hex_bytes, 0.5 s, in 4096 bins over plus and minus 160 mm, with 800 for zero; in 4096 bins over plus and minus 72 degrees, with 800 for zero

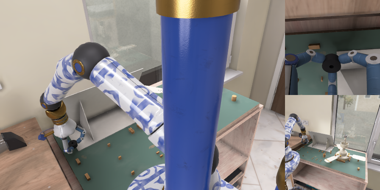R -349 648 683, 6 99 9, -5 -9 99, 31, tips 0 -25 132, 19 11 132, -21 11 132. Base. Camera 733, -4 52 85, 100 8 0

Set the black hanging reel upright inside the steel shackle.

32E6FB6187D28538A9E3180080D7FF800800800800800800800800800
